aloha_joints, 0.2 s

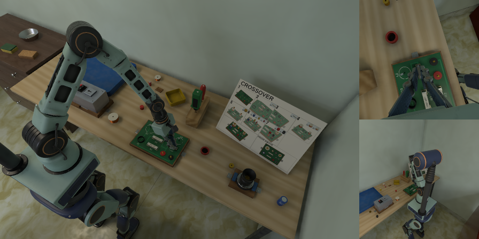R joints 13 39 -24 121 2 14 59, 365 -308 55, -1 -29 -96, -100 3 0, 10. Torso joints 388. Base. Camera -121 -591 1010, 54 27 -80, 46 -89 1
[0.228, 0.679, -0.424, 2.117, 0.029, 0.241, 1.025, 0.07, 0.388, 0.000, 0.000, 0.000]

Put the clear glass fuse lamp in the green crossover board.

[0.245, 0.696, -0.409, 2.102, 0.033, 0.247, 1.018, 0.00, 0.387, 0.000, 0.000, 0.000]
